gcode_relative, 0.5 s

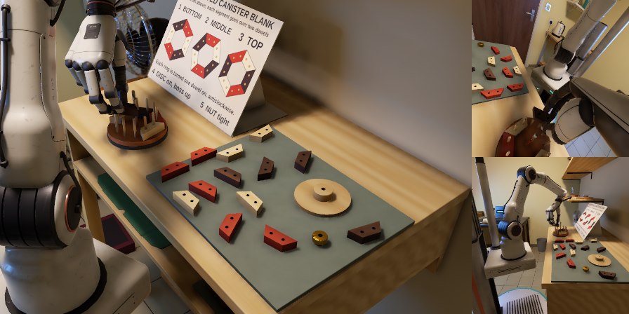R 437 181 113, 4 -17 -98, -94 -33 2, 21, tips 21 45 176, 33 87 178, 8 88 177, -14 61 79, -31 60 72. Base. Camera -276 -559 661, 70 42 -57, 52 -85 2

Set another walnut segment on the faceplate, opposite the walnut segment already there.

G91 G1 X0.6 Y0.3 Z-2.2 A0.0 B0.0 C0.0 S6.7
